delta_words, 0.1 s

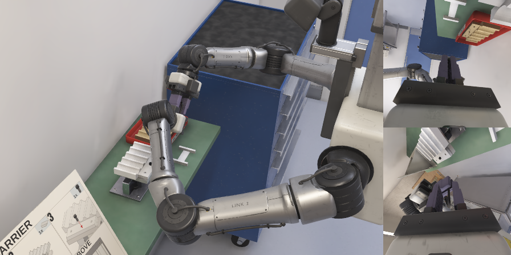R -13 987 1377, -26 70 -67, 70 61 37, 23. L -16 1017 1331, 28 71 65, -92 1 39, 4. Base. Camera 1205, 2 61 79, 100 -3 0

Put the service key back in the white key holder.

R right 7 up 15 away 15 ccw 1 open 36 L left 1 down 5 near 4 tipleft 1 close 4 B500500500
